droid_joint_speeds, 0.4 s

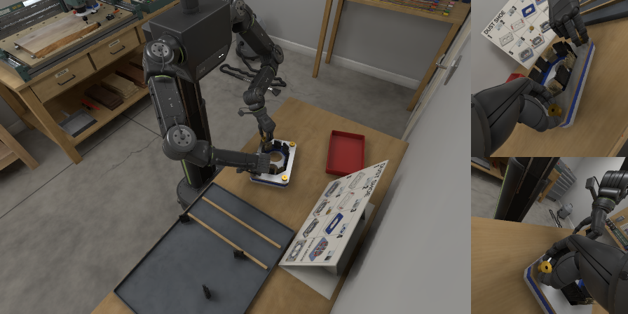R joints 60 39 -93 79 110 -67 -102, 426 -147 905, 0 0 -100, -64 77 0, 20, tips 14 22 104, 21 54 105, 5 55 105, -9 36 47, -18 35 43. L joints 24 33 -75 118 -3 -74 65, 362 35 905, 1 0 -100, -96 27 -1, 20, tips 12 -21 105, 20 -55 105, 5 -53 105, -8 -34 48, -18 -34 43. Torso joints 885. Base. Camera 823 -736 1873, -41 48 -78, 80 59 -5

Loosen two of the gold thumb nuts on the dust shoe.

[0.01, 0.30, -0.02, 0.41, -0.05, 0.56, 0.79, 0.62, 0.000, -0.014, 0.000, 0.000, 0.012, 0.000, 0.000, 0.016, 0.000, 0.001, -0.001, 0.009, -0.001, -0.005, 0.005, 0.36, 0.27, -0.20, 0.10, 0.55, 0.56, -0.66, 0.62, 0.000, 0.014, 0.001, 0.000, -0.014, 0.000, 0.000, -0.018, 0.000, 0.000, 0.001, 0.009, -0.001, -0.001, 0.003, 0.000, 0.000, 0.000, 0.000]
